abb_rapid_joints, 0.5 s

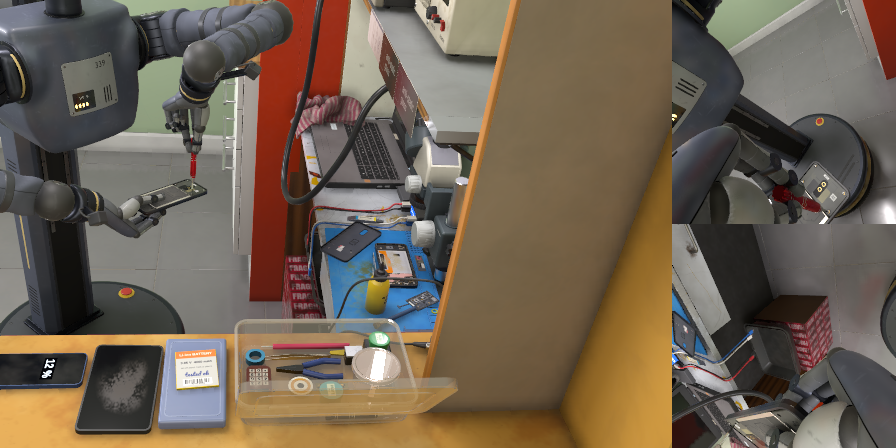R joints 99 62 -130 131 -34 6 -89, 391 -47 911, 8 99 15, 18 13 -97, 1, tips 15 36 124, 21 53 125, 4 53 126, -11 50 120, -27 49 109. L joints 109 12 -93 86 134 -109 -126, 416 21 1029, 10 -8 -99, 91 -39 13, 0, tips 15 -40 124, 25 -55 127, 6 -49 124, -10 -43 57, -21 -41 52. Torso joints 611. Camera 1371 -853 1711, -47 69 -55, 78 61 10
T_ROB_R: MoveAbsJ [99.0,61.5,-129.8,131.1,-34.0,5.7,-88.8], vmax, fine, tool0;
T_ROB_R: g_MoveTo 1.5;
T_ROB_R: Set_thumb [14.9,36.3,124.3];
T_ROB_R: Set_index [21.2,53.1,125.2];
T_ROB_R: Set_middle [3.7,52.5,125.5];
T_ROB_R: Set_ring [-10.9,49.6,119.8];
T_ROB_R: Set_little [-27.4,48.9,108.8];
T_ROB_L: MoveAbsJ [109.2,12.0,-93.4,85.7,133.7,-109.0,-125.9], vmax, fine, tool0;
T_ROB_L: g_MoveTo 0.0;
T_ROB_L: Set_thumb [15.1,-40.4,124.5];
T_ROB_L: Set_index [25.2,-54.9,127.0];
T_ROB_L: Set_middle [5.8,-49.1,124.3];
T_ROB_L: Set_ring [-10.0,-42.6,57.2];
T_ROB_L: Set_little [-21.4,-41.3,52.0];
Set_torso [611.4];

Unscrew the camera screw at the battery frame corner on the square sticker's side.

T_ROB_R: MoveAbsJ [98.9,61.6,-129.6,131.1,-34.0,5.7,-88.8], vmax, fine, tool0;
T_ROB_R: g_MoveTo 0.0;
T_ROB_R: Set_thumb [16.7,65.4,111.2];
T_ROB_R: Set_index [19.3,32.1,114.6];
T_ROB_R: Set_middle [4.0,48.5,123.4];
T_ROB_R: Set_ring [-10.8,46.0,117.6];
T_ROB_R: Set_little [-27.3,48.8,108.8];
T_ROB_L: MoveAbsJ [108.6,12.2,-93.6,86.3,133.1,-108.4,-125.7], vmax, fine, tool0;
T_ROB_L: Set_thumb [16.8,-49.4,121.3];
T_ROB_L: Set_index [22.2,-45.3,123.8];
T_ROB_L: Set_middle [5.8,-48.1,123.3];
T_ROB_L: Set_ring [-10.1,-42.6,57.2];
T_ROB_L: Set_little [-21.0,-41.3,52.1];
